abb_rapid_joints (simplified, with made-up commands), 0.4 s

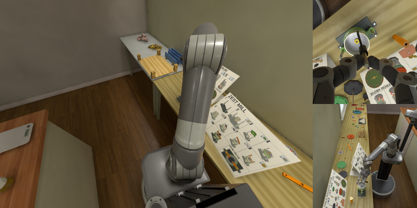R joints 16 26 -19 81 -14 81 -34, 594 -305 331, 8 -5 -100, 90 -43 9, 2, tips 0 -13 175, 30 95 177, 0 13 177, -30 95 176. Torso joints 861. Base. Head -16 52. Camera 13 135 826, 60 -17 -78, -28 -96 0
MoveAbsJ [16.1,26.3,-19.3,81.4,-13.7,80.9,-33.7], v10, fine, tool0;
g_MoveTo 2.4;
Set_thumb [0.0,-13.1,174.9];
Set_index [30.3,94.5,176.6];
Set_middle [0.0,12.6,177.2];
Set_ring [-30.3,94.8,176.2];
Set_torso [860.7];
Set_base [0.0,0.0,0.0];
Set_head [-16.1,51.5];

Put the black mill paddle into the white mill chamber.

MoveAbsJ [12.6,26.3,-23.3,84.6,-12.8,77.9,-15.9], v50, fine, tool0;
g_MoveTo 0.0;
Set_thumb [0.0,12.1,161.2];
Set_index [30.3,94.4,176.7];
Set_middle [0.0,-27.4,152.2];
Set_ring [-30.3,95.5,176.3];
